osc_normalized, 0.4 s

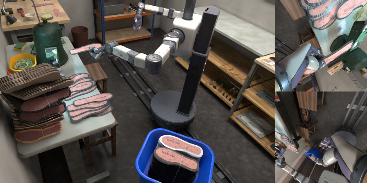R 525 -113 914, -37 93 1, 13 6 -99, 46, tips 15 16 125, 21 77 126, 4 77 126, -13 78 122, -27 80 109. L 584 477 935, 96 -27 6, -9 -9 99, 0, tips 15 -36 124, 22 -51 125, 4 -51 124, -12 -47 122, -28 -49 110. Base. Camera -268 1544 1706, 30 -70 -65, -89 -44 6

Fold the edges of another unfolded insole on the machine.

[0.000, 0.000, 0.000, 0.000, 0.000, 0.000, 0.04, 0.000, 0.000, 0.000, 0.000, 0.000, 0.000, 0.000, 0.000, 0.000, 0.000, 0.000, 0.000, 0.000, 0.000, 0.000, 0.039, 0.688, -0.037, 0.005, 0.004, 0.480, 1.00, 0.000, 0.000, 0.000, 0.000, 0.000, 0.000, 0.000, 0.000, 0.000, 0.000, 0.000, 0.000, 0.000, 0.000, 0.000, 0.000, 0.000, 0.000]
